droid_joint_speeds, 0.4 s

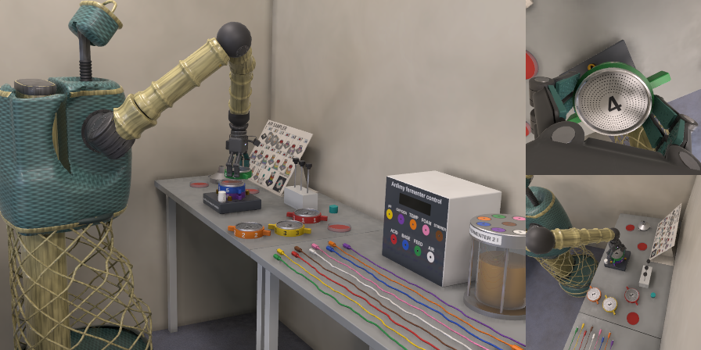R joints 135 24 37 120 -60 -49 111, 617 -89 146, -1 0 -100, -73 -69 1, 105. Torso joints 570. Base. Camera -618 -2488 780, 48 85 -23, 87 -49 2

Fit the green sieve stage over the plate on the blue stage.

[0.00, -0.03, 0.00, -0.02, 0.02, 0.03, 0.06, 0.15, 0.000, 0.000, 0.000, 0.000]
